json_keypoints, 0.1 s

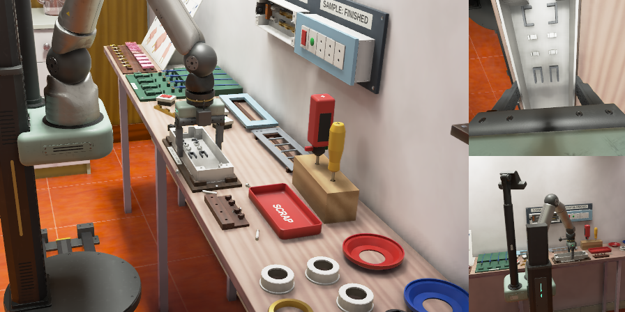R 314 -331 35, 0 0 -100, 100 1 0, 85. Base. Camera -43 -1648 619, 29 87 -40, 95 -31 3
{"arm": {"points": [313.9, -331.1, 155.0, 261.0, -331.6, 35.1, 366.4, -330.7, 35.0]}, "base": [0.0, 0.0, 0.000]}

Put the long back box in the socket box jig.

{"arm": {"points": [313.9, -331.1, 154.0, 253.5, -331.7, 34.1, 373.9, -330.6, 34.0]}}
